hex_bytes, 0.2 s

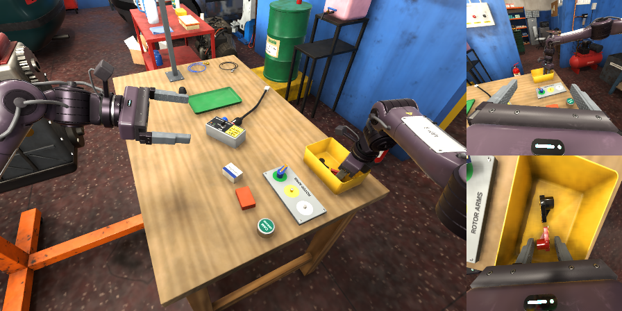R 358 594 497, -11 98 19, 68 -6 73, 41. L -107 300 411, 95 25 18, 14 16 -98, 110. Camera 619, 0 71 70, 100 0 0

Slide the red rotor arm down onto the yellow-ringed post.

8007FC802800800800FCE800800800800800800000
